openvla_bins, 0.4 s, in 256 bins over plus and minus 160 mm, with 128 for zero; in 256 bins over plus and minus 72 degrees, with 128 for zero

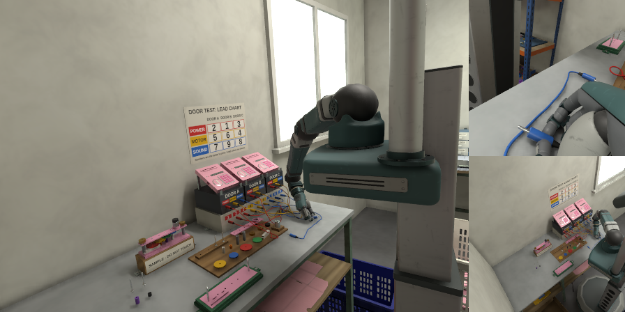R 363 296 1155, 55 83 -13, -50 20 -84, 0, tips 18 35 106, 19 55 107, 6 44 63. Camera 527, -10 -98 -18

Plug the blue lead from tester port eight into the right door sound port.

141 121 120 128 131 129 0 128 128 128 129 127 128 128 129 127
